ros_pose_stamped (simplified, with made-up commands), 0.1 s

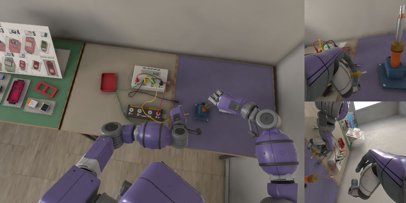R 649 -100 259, 58 36 -74, -32 93 19, 10, tips 18 29 106, 17 65 108, 6 43 74, -10 40 66. L 571 0 55, 33 -17 -93, -71 -69 -13, 1, tips 18 -34 106, 20 -56 108, 7 -45 64, -10 -43 57. Base. Camera 247 15 1068, 29 15 -94, 46 -89 1
right_pose: {position: {x: 0.6487, y: -0.0996, z: 0.2588}, orientation: {x: -0.122, y: 0.923, z: 0.149, w: 0.332}}
right_gripper: {position: 0.0099}
right_thumb: {thumb_x: 0.0176, thumb_y: 0.0293, thumb_z: 0.1060}
right_index: {index_x: 0.0175, index_y: 0.0651, index_z: 0.1076}
right_middle: {middle_x: 0.0063, middle_y: 0.0433, middle_z: 0.0741}
right_ring: {ring_x: -0.0102, ring_y: 0.0403, ring_z: 0.0658}
left_pose: {position: {x: 0.5706, y: -0.0003, z: 0.0546}, orientation: {x: 0.900, y: -0.393, z: 0.188, w: 0.011}}
left_gripper: {position: 0.0008}
left_thumb: {thumb_x: 0.0180, thumb_y: -0.0344, thumb_z: 0.1060}
left_index: {index_x: 0.0203, index_y: -0.0557, index_z: 0.1078}
left_middle: {middle_x: 0.0067, middle_y: -0.0446, middle_z: 0.0638}
left_ring: {ring_x: -0.0103, ring_y: -0.0428, ring_z: 0.0566}
base: {forward: 0.0000, left: 0.0000, turn_left: 0.000}

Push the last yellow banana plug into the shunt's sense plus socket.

right_pose: {position: {x: 0.6487, y: -0.0997, z: 0.2587}, orientation: {x: -0.122, y: 0.923, z: 0.149, w: 0.332}}
right_thumb: {thumb_x: 0.0176, thumb_y: 0.0290, thumb_z: 0.1063}
right_index: {index_x: 0.0174, index_y: 0.0647, index_z: 0.1076}
right_middle: {middle_x: 0.0064, middle_y: 0.0433, middle_z: 0.0735}
right_ring: {ring_x: -0.0103, ring_y: 0.0410, ring_z: 0.0651}
left_pose: {position: {x: 0.5679, y: 0.0097, z: 0.0634}, orientation: {x: 0.874, y: -0.456, z: 0.166, w: -0.028}}
left_gripper: {position: 0.0006}
left_thumb: {thumb_x: 0.0187, thumb_y: -0.0412, thumb_z: 0.1029}
left_index: {index_x: 0.0204, index_y: -0.0479, index_z: 0.1038}
left_middle: {middle_x: 0.0067, middle_y: -0.0446, middle_z: 0.0637}
left_ring: {ring_x: -0.0103, ring_y: -0.0425, ring_z: 0.0569}
base: {forward: 0.0000, left: 0.0002, turn_left: 0.000}
